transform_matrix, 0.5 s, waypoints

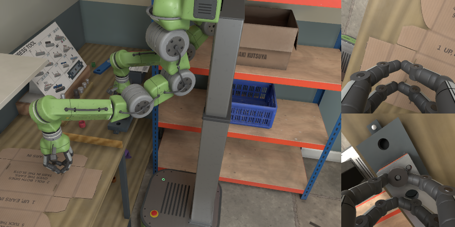R 324 -15 83, 0 -1 -100, 87 -49 1, 21, tips 19 -18 146, 18 19 147, -18 5 141, -18 -5 141. L 399 465 151, 0 0 -100, 91 41 0, 0, tips 18 10 146, 18 -3 146, -18 -6 146, -18 7 146. Base. Camera -98 1131 985, 13 -78 -62, -98 -19 3
right matrix: 0.494 0.870 0.003 0.324 0.870 -0.494 -0.006 -0.015 -0.004 0.005 -1.000 0.083; gripper: 0.021; thumb: 0.019 -0.018 0.146; index: 0.018 0.019 0.147; middle: -0.018 0.005 0.141; ring: -0.018 -0.005 0.141
left matrix: -0.406 0.914 -0.003 0.399 0.914 0.406 0.003 0.465 0.004 -0.001 -1.000 0.151; gripper: 0.000; thumb: 0.018 0.010 0.146; index: 0.018 -0.003 0.146; middle: -0.018 -0.006 0.146; ring: -0.018 0.007 0.146
base: 0.000 0.000 0.000

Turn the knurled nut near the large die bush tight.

right matrix: 0.680 0.733 0.004 0.322 0.733 -0.680 0.002 -0.009 0.004 0.001 -1.000 0.084; gripper: 0.004; thumb: 0.019 0.006 0.135; index: 0.019 -0.017 0.128; middle: -0.018 -0.013 0.131; ring: -0.018 0.014 0.131
left matrix: -0.406 0.914 0.006 0.400 0.914 0.406 0.000 0.466 -0.002 0.005 -1.000 0.151; thumb: 0.018 0.008 0.146; index: 0.018 0.000 0.144; middle: -0.018 -0.003 0.145; ring: -0.018 0.003 0.144
